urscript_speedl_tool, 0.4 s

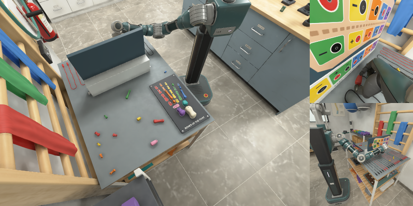R -272 819 827, 32 91 -26, -64 1 -77, 17, tips 16 23 124, 16 67 126, 7 43 68, -9 41 60, -21 41 55. Base. Camera 1692, -2 88 48, 100 2 0

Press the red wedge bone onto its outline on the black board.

speedl(in_tool([0.000, 0.001, 0.000, 0.00, 0.00, 0.00]), a=5)
rq_move(249)
set_thumb([0.000, 0.000, 0.000])
set_index([0.000, 0.000, 0.000])
set_middle([0.000, 0.000, 0.000])
set_ring([0.000, 0.000, 0.000])
set_little([0.000, 0.000, 0.000])
set_base([0.078, 0.115, -0.254])
